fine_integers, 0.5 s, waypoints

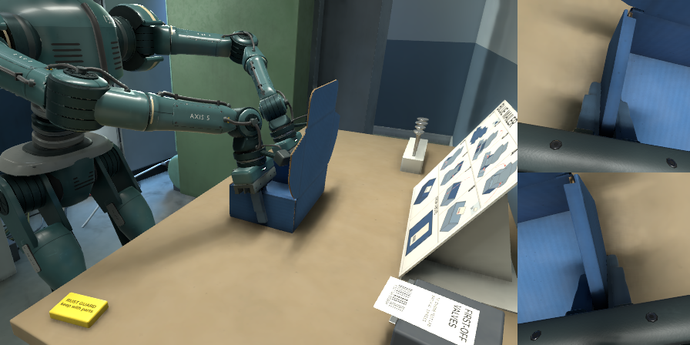R 565 27 826, 26 0 -97, 3 -100 0, 9. L 570 258 826, 47 1 -88, 2 -100 0, 9. Base. Camera 856 -584 1210, -41 82 -39, 89 46 2
56479,2731,82550,31131,450,4111,894,56955,25794,82591,-30484,-325,-7584,915,0,0,0

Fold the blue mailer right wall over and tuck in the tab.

56752,2785,82177,30780,372,7029,847,56952,25876,81885,-30268,-393,-7696,858,-4,1,-3
